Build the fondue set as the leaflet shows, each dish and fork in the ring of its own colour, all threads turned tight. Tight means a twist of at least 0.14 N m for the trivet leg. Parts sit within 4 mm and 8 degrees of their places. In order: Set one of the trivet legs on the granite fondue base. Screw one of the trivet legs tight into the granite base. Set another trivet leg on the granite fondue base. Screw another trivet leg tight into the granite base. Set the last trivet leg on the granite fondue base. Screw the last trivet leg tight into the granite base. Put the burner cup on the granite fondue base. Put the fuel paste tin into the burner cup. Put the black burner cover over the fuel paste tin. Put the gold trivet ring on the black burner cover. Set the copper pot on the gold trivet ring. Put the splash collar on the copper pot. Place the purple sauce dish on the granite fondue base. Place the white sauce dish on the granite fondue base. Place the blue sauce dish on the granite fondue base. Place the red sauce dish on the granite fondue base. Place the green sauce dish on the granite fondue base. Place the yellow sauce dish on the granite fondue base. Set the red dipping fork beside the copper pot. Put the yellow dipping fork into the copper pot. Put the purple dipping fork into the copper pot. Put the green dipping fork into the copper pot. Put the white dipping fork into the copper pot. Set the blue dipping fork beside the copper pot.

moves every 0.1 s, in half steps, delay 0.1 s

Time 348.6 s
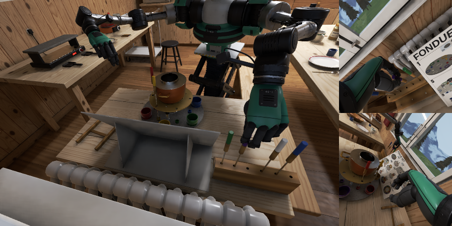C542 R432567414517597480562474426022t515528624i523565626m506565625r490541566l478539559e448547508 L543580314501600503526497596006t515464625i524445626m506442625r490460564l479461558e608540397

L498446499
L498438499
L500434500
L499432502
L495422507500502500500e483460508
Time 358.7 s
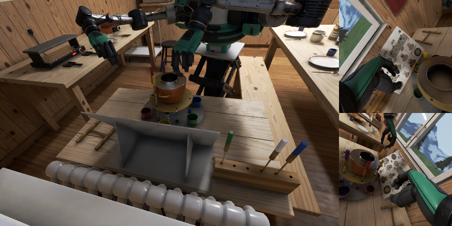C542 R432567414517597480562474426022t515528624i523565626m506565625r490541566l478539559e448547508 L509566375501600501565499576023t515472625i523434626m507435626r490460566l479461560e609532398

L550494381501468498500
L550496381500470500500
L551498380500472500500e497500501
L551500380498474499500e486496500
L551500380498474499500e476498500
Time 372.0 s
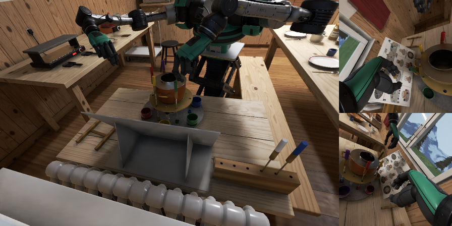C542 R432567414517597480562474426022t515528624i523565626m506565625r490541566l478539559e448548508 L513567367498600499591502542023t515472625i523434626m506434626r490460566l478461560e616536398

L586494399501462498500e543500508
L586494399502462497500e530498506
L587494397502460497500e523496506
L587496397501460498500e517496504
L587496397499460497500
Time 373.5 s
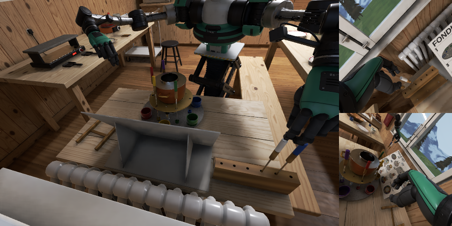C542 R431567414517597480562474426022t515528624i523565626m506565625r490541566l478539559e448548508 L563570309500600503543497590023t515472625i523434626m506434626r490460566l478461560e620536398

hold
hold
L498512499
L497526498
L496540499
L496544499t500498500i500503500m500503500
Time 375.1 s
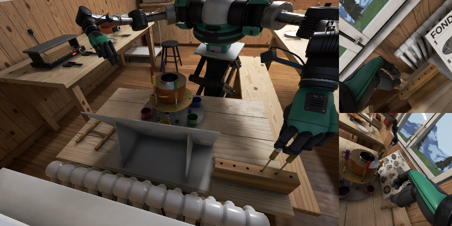C542 R432567414517597480562474426022t515528624i523565626m506565625r490541566l478539559e448547508 L562581309500600502543498590006t515464625i524445626m506442626r490460566l479461560e621541398

L500482500m500502499r500499498
L500464500r500499498l500499498
L500448500
L498440499
L498436499
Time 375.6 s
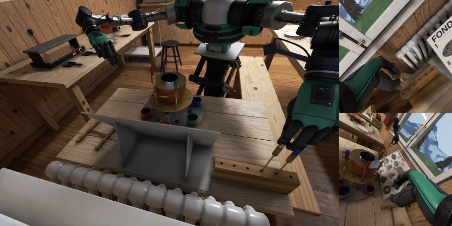C542 R432567414517597480562474426022t515528624i523565626m506565625r490541566l478539559e448547508 L562573308500600502543498590006t515463624i524444626m506442625r490459563l478460557e619538398

L500434500498500499500
L500426507
L496424519500502500500e498466506
L495442557500508500500e544478513
L493464595500512500500
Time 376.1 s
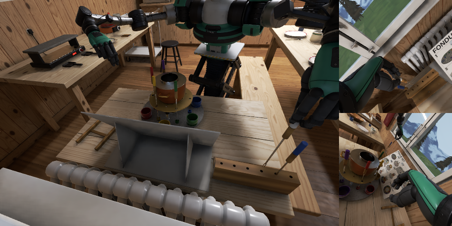C542 R431567414517597480562474426022t515528624i523565626m506565625r490541566l478539559e448547508 L561556311500600502544498590006t515463624i524444626m506442625r490459563l478460557e620531399

L493480619500514500500
L492492628502516501500
L488496630502520501500
L486498631502522501500
L481496630503522499500
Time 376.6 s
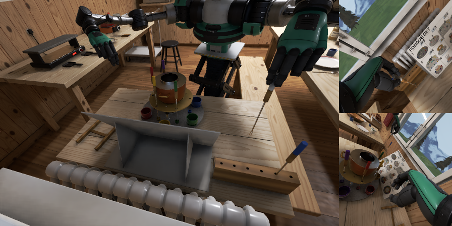C542 R432567414517597480562474426022t515528624i523565626m506565625r490541566l478539559e448547508 L559552338500600500555500584006t515463624i524444626m506442625r490459563l478460557e638534404

Re499500502 L475496628503522499500e535500519
L467496625503522499500e521494515
L458496624502524501500
L449496620502524501500
L440496616503524499500
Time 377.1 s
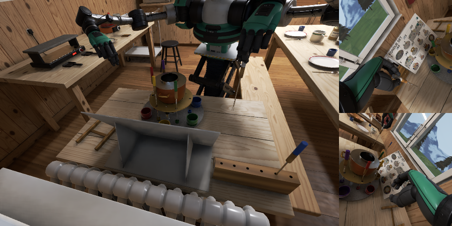C542 R432567414517597480562474426022t515528624i523565626m506565625r490541566l478539559e448547508 L551551374500600499571500570006t515463624i524444626m506442625r490459563l478460557e645534408

L433496612503524499500
L425496609502522501500e453476480
L420498603502522501500e438472477
L416498598502520501500e427470476
L413498595502520501500e415470478
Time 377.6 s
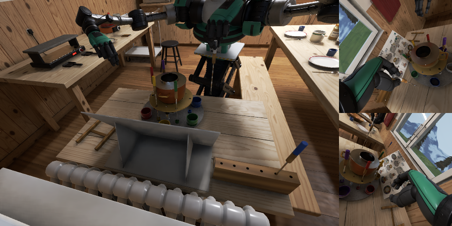C542 R432567414516597480562474426022t515528624i523565626m506565625r490541566l478539559e448547508 L533551402501600500584499555006t515463624i524444626m506442625r490459563l478460557e631528403

L414500594502518501500e408472483
L421506587502514501500e413476489
L432510575501510503500e420480496
L452516552499508502500e442488499
L470518533
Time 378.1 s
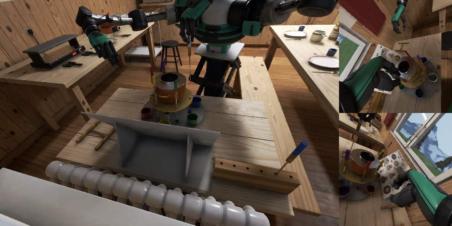C542 R431568414517597480562474426022t515528624i523565626m506565625r490541566l478539559e448548508 L512552423500600500590500544006t515463624i524444626m506442625r490459563l478460557e610522401

L489514516
hold
L500502500
hold
L500500500
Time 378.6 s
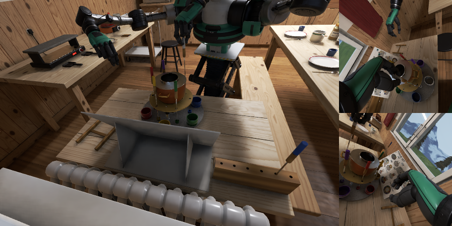C542 R432567414517597480562474426022t515528624i523565626m506565625r490541566l478539559e448547508 L510555426500600500591500542006t515463624i524444626m506442625r490459563l478460557e608522400

hold
hold
L501502498498500503500
L501508498495500507500
L501516498495500507500
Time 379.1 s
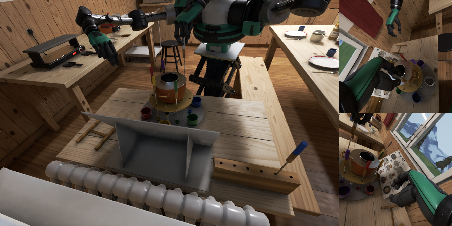C542 R431567414517597480562474426022t515528624i523565626m506565625r490541566l478539559e448547508 L510555426498600498590503542006t515463624i524444626m506442625r490459563l478460557e609522400

L500518500498502506500
L500520500
L500518500
L500512500
hold
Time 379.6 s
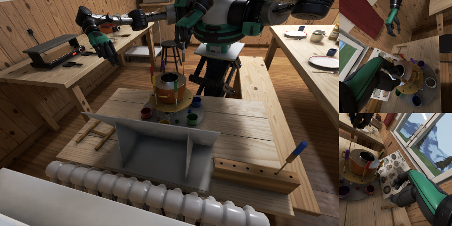C542 R431567414517597480562474426022t515528624i523565626m506565625r490541566l478539559e448547508 L509560426495600497591505542006t515463624i524444626m506442625r490459563l478460557e610525399

hold
hold
hold
L499508497
L499520497
L499534497
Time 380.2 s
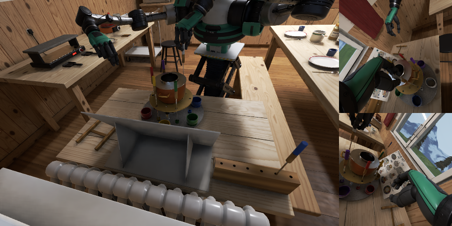C542 R431567414517597480562474426022t515528624i523565626m506565625r490541566l478539559e448547508 L509561425495600497591505542006t515463624i524444626m506442625r490459563l478460557e611525399

L500544500
L502552501e502516497
L502552501
L502540501
L502528501
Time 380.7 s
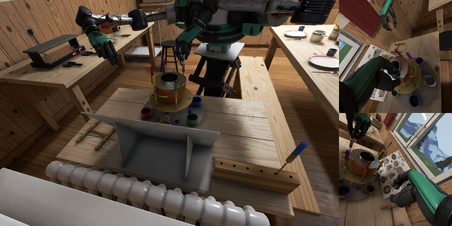C542 R432567414517597480562474426022t515528624i523565626m506565625r490541566l478539559e448547508 L509574425495600497591505542006t515463624i524444626m506442625r490459563l478460557e611531398

L500514500
hold
hold
hold
hold
L502504501
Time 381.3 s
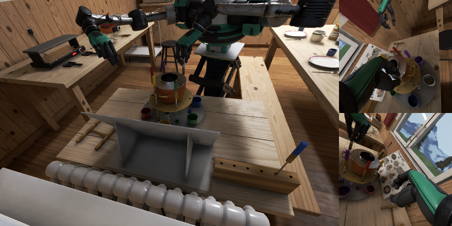C542 R432567414517597480562474426022t515528624i523565626m506565625r490541566l478539559e448547508 L509576425495600497591505542006t515463624i524444626m506442625r490459563l478460557e611532398

L503508502
L503514502
L502514501
L502516501
L500514500
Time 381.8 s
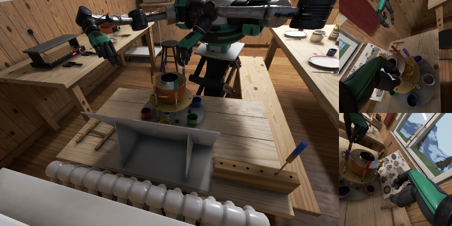C542 R432567414517597480562474426022t515528624i523565626m506565625r490541566l478539559e448547508 L510580425495600497591505542006t515463624i524444626m506442625r490459563l478460557e611533398

hold
hold
hold
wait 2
Lt500499500m500501500
Lt500501500i500501500m500501500
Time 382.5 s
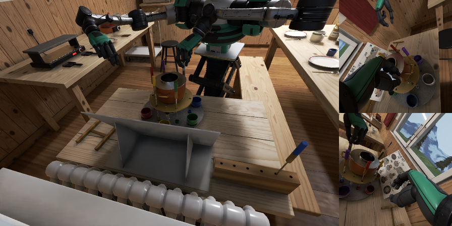C542 R431567414517597480562474426022t515528624i523565626m506565625r490541566l478539559e448547508 L510581425495600497591505542006t515463624i524444626m506442626r490459563l478460557e611534398

L502500501i500499500m500499500
Lt500501500i500498500m500498500
Lt500502500i500497500m500497500
Lt500503500i500496500m500497500
Lt500505500i500494500m500496500r500500501l500500501
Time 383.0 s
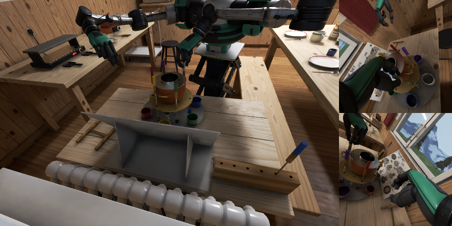C542 R432567414517597480562474426022t515528624i523565626m506565625r490541566l478539559e448547508 L510581425495600497591505542012t515466625i524441626m506439626r490459563l478460557e611534398

Lr500500502l500500502
hold
Lr500500502
L500490500r500501501l500501501
L500474500r500501501
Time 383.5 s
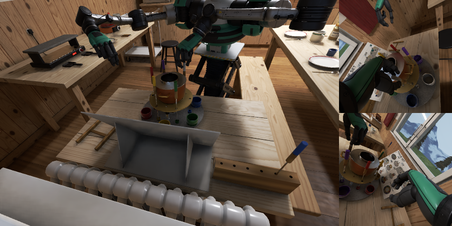C542 R432567414517597480562474426022t515528624i523565626m506565625r490541566l478539559e448547508 L510580425495600497591505542019t515470624i524436626m506436626r490459565l478460559e611534398

L502454494500498500500t500502500i500498500m500498500
L507440486500496500500l501500500e512468508
L520442460498492499500e532476507
L539460425499488497500e559498506
L555482399501484498500e571514510
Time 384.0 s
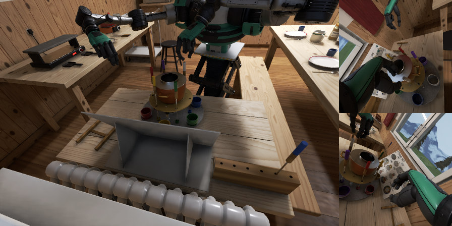C542 R431567414517597480562474426022t515528624i523565626m506565625r490541566l478539559e448547508 L513569420496600496589505545023t515472625i524434626m506434626r490460566l479461559e614529399

L558492387501480498500e571516513
L558496387501478498500e563518514
L560498388501476498500e555514516
L560498388501474498500e548510516
L558498387501472498500
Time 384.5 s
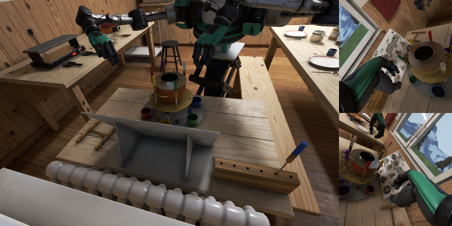C542 R432567414517597480562474426022t515528624i523565626m506565625r490541566l478539559e448547508 L529567388498600498577503563023t515472625i524434626m506434626r490460566l479461559e634533403

L559496385499472497500
L561496387499472497500
L560496388501472498500
L560498388501470498500
L558498387501470498500e500496500
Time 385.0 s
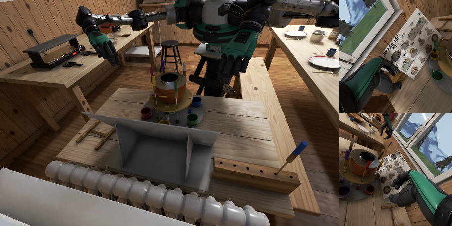C542 R432567414516597480562474426022t515528624i523565626m506565625r490541566l478539559e448547508 L545566358499600500559501581023t515472625i524434626m506434626r490460566l479461559e639536404

L558496387501472498500
L558494387501474498500
L560498388499474497500
L558500387498476499500
L558500387500478500500
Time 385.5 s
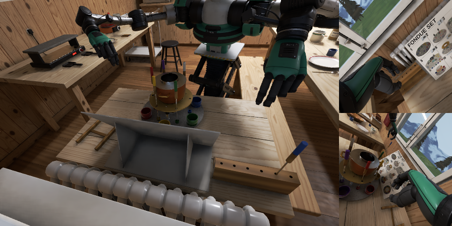C542 R432567414516597480562474426022t515528624i523565626m506565625r490541566l478539559e448547508 L560566329501600502538498592023t515472625i524434626m506434626r490460566l479461559e635536403

L555504392500482500500e455494484
L548510405498484499500e452494484
L538512427498488499500e457496488
L524518454498492499500
L513516475
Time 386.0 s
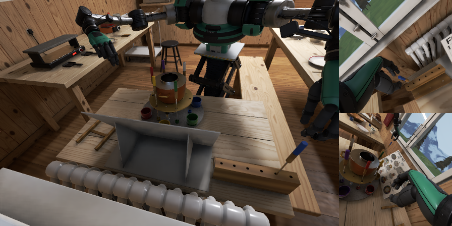C542 R431567414516597480562474426022t515528624i523565626m506565625r490541566l478539559e448547508 L571568308500600504527496596023t515472625i524434626m506434626r490460566l479461559e625535400

hold
hold
hold
hold
hold
L497512498
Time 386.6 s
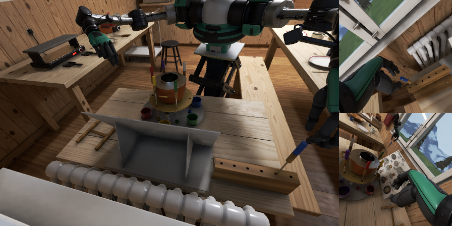C542 R432567414517597480562474426022t515528624i523565626m506565625r490541566l478539559e448547508 L572570306500600502526498597023t515472625i524434626m506434626r490460566l479461559e623535399

L497526498
L496540499
L497544501t500498500i500503500m500503500
L497542501t500496499i499502499m500502499r500500499
L500530500t500497500i500503500m500503500r499500500
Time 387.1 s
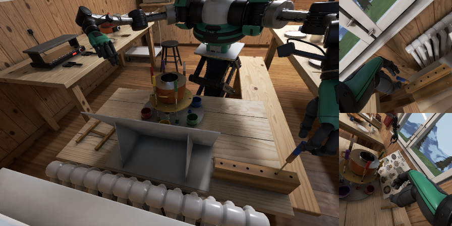C542 R432567414517597480562474426022t515528624i523565626m506565625r490541566l478539559e448547508 L571578306501600502526497597021t515471624i524435626m506435626r490460566l479461559e624539399

L500516500t500496500i500505500m500505500
Lt500497500i500504500m500505500r500500501
Lt500496500i500506500m500506500
Lt500496500i500505500m500505500
Lt500496500i500505500m500505500
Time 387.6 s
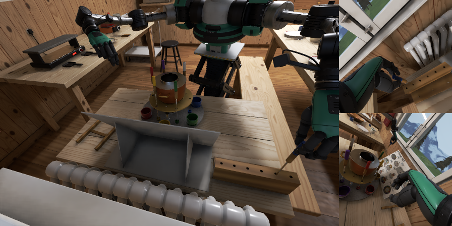C542 R432567414517597480562474426022t515528624i523565626m506565625r490541566l478539559e448547508 L571581306501600502526498597009t515466624i524442626m506442626r490460566l479461559e624540399

Lt500501500i500506500m500501500
Lt500498499i500501499m500502499
L500496500t500495499i499501499r500499498l500500499
L500482500i499499499m500502499l500500498
L500464500r500500497
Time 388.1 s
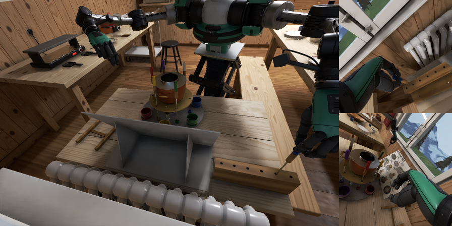C542 R432567414517597480562474426022t515528624i523565626m506565625r490541566l478539559e448547508 L571581306501600502526498597006t515465625i524445625m506444626r490460565l479461559e624539399

L500448500t500497499i500501500r500500498
L500438500
L500434500
L500432500e485468504
L495426507500502500500
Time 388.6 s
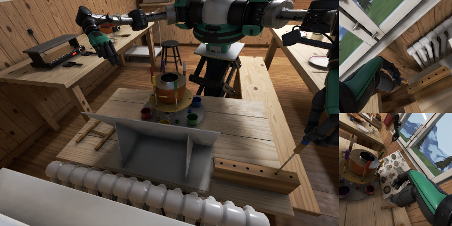C542 R432567414517597480562474426022t515528624i523565626m506565625r490541566l478539559e448547508 L571567306500600502526498596006t515465625i524444626m506444626r490459563l479461557e621534399

L491422523498506499500
L477446562498514499500
L467470598500520500500
L460490618502524501500
L457496623502528501500
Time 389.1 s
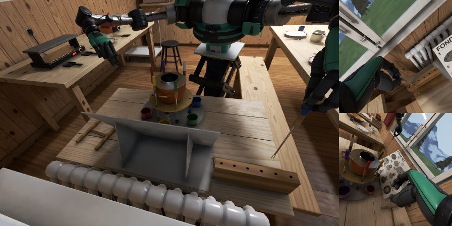C542 R431567414517597480562474426022t515528624i523565626m506565625r490541566l478539559e448547508 L567554317501600501535499594006t515465625i524444626m506444626r490459563l479461557e627531401

L453502625502532501500e551506518
L450502623502534501500e540504516
L443502621502534501500e526504511
L439502618503536499500e509504504
L434500615503536499500e499498502
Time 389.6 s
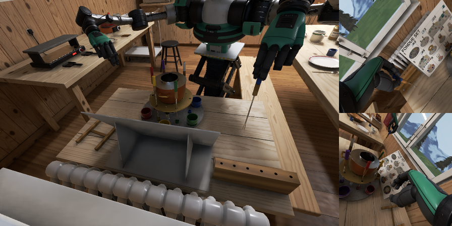C542 R432567414517597480562474426022t515528624i523565626m506565625r490541566l478539559e448547508 L553554351501600500561500579006t515465625i524444626m506444626r490459563l479461557e640533405

L430502612502536501500e489492498
L426502612502534501500
L423502609502534501500
L419502604502532501500
L419502600502528501500e450486485
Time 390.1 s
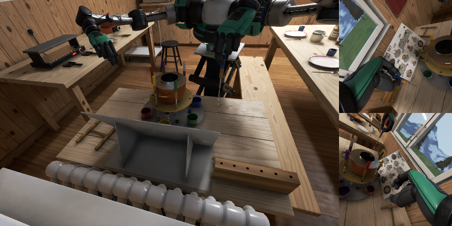C542 R432567414516597480562474426022t515528624i523565626m506565625r490541566l478539559e448547508 L535554379501600499582500557006t515465625i524444626m506444626r490459563l479461557e633531403

L425500592502522501500e449480487
L435500581502518501500e449480489
L451500561502512501500
L468500539502506501500
L485500519
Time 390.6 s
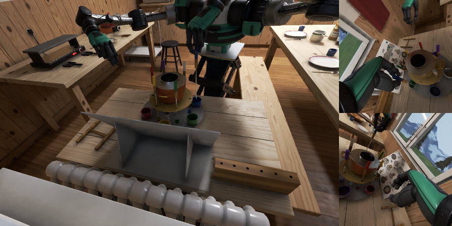C542 R431567414517597480562474426022t515528624i523565626m506565625r490541566l478539559e448547508 L518554399501600500590500543006t515465625i524444626m506444626r490459563l479461557e621527400

L495498507
hold
hold
hold
L497506505499502504500
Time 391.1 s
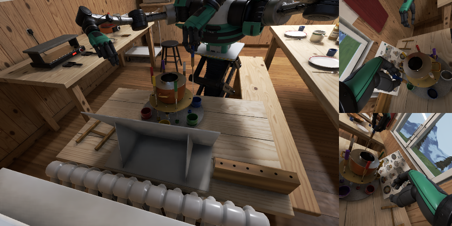C542 R432567414517597480562474426022t515528624i523565626m506565625r490541566l478539559e448547508 L517554401500600500590500543006t515465625i524444626m506444626r490459563l479461557e621527400

L493512507498502506500
L493516507499500504500
L497518505501500503500
L499520502
L500518500
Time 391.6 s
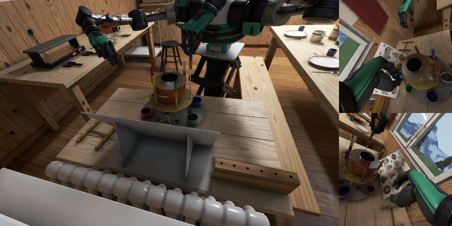C542 R431567414517597480562474426022t515528624i523565626m506565625r490541566l478539559e448547508 L515558402497600500591503542006t515465625i524444626m506444626r490459563l479461557e622529400

hold
hold
hold
hold
hold
L500510500
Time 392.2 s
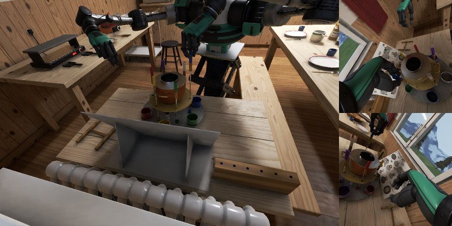C542 R432567414517597480562474426022t515528624i523565626m506565625r490541566l478539559e448547508 L515560402497600500591503542006t515465625i524444626m506444626r490459563l479461557e622529400

L500522500
L500536500
L500544500
L501550503
L501550503e506512499
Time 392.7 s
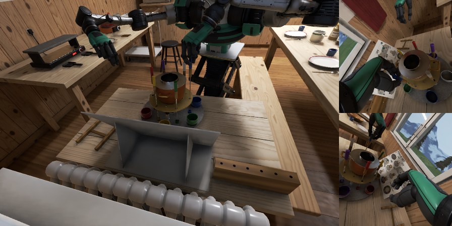C542 R432567414517597480562474426022t515528624i523565626m506565625r490541566l478539559e448547508 L515569402497600500591503542006t515465625i524444626m506444626r490459563l479461557e622533399

L502542501
L500528500
hold
hold
L502500501
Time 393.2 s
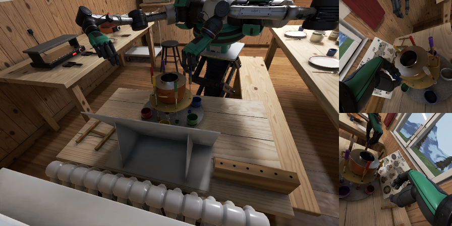C542 R432567414517597480562474426022t515528624i523565626m506565625r490541566l478539559e448547508 L515576402497600500591503542006t515465625i524444626m506444626r490459563l479461557e623535399

hold
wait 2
L500504500
L500510500
L500514500
L500514500
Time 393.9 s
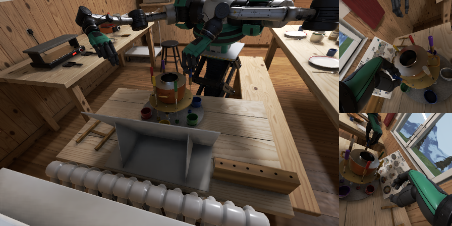C542 R431567414517597480562474426022t515528624i523565626m506565625r490541566l478539559e448547508 L515578402497600500591503542006t515465625i524444626m506444626r490459563l479461557e623535399

L502514501
L502512501
hold
hold
hold
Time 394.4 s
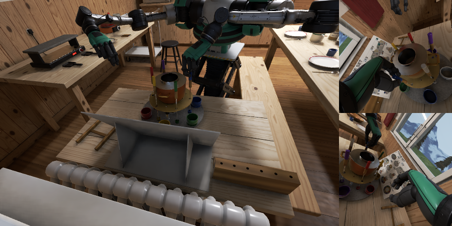C542 R431567414517597480562474426022t515528624i523565626m506565625r490541566l478539559e448547508 L515580402497600500591503542006t515465625i524444626m506444626r490459563l479461557e623537399

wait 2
Lt500498500m500501500
Lt500501500i500501500m500501500
Li500499500m500499500
Lt500502500i500498500m500498500
Lt500502500i500497500m500497500
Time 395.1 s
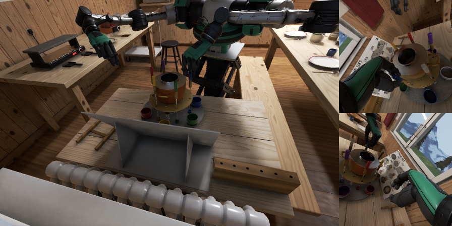C542 R432567414517597480562474426022t515528624i523565626m506565625r490541566l478539559e448547508 L515580402497600500591503542009t515467625i524444626m506442626r490459563l479461557e623536399

Lt500503500i500496500m500497500
Lt500504500i500493500m500494500r500500501l500500501
Lt500502500m500495500r500500502l500500502
Lm500497499
Li500499500r500500502
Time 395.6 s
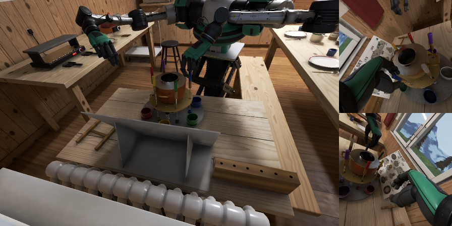C542 R432567414517597480562474426022t515528624i523565626m506565625r490541566l478539559e448547508 L515580402497600500591503542019t515470625i524436626m506436626r490460564l478461559e623536399

hold
hold
L499490502
L500474500
L503452507t500505500i500496500m500496500
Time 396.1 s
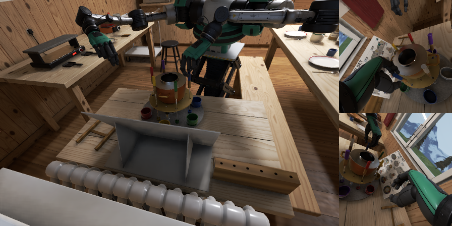C542 R431567414517597480562474426022t515528624i523565626m506565625r490541566l478539559e448547508 L515578402497600500591503542019t515470625i524436626m506436625r490460566l478461559e623536399

L505436521t500510500i500490500m500490500
L508426537e497468505
L512424550e498464506
L514434551e497468505
L510452538e498474506
